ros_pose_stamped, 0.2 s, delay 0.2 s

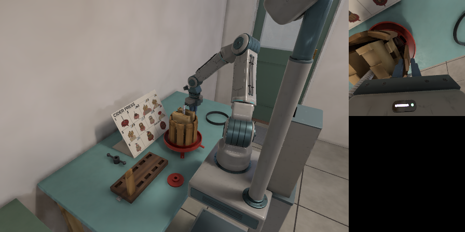R 413 -291 210, 1 0 -100, -32 -95 0, 20. Base. Camera -82 738 894, 45 -72 -53, -85 -53 1
pose: {position: {x: 0.4130, y: -0.2907, z: 0.2104}, orientation: {x: 0.987, y: -0.161, z: 0.004, w: 0.001}}
gripper: {position: 0.0201}
base: {forward: 0.0000, left: 0.0000, turn_left: 0.000}

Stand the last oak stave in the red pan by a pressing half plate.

pose: {position: {x: 0.4031, y: -0.2963, z: 0.2592}, orientation: {x: 0.986, y: -0.166, z: 0.004, w: 0.002}}
base: {forward: 0.0000, left: -0.0001, turn_left: 0.000}
